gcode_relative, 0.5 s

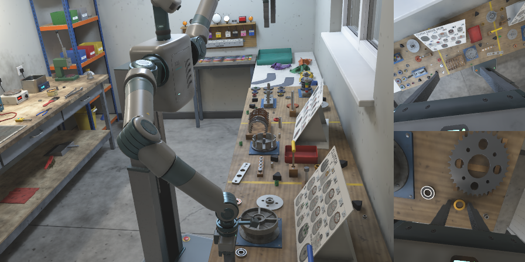R 497 -543 14, 0 0 -100, 21 -98 0, 50. L 384 530 651, 0 0 -100, 0 -100 0, 128. Base. Camera 862 -1442 953, -40 83 -40, 91 40 -10

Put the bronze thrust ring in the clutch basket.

T1 G91 G1 X-0.2 Y0.4 Z6.5 A0.0 B0.0 C0.0 S24.5
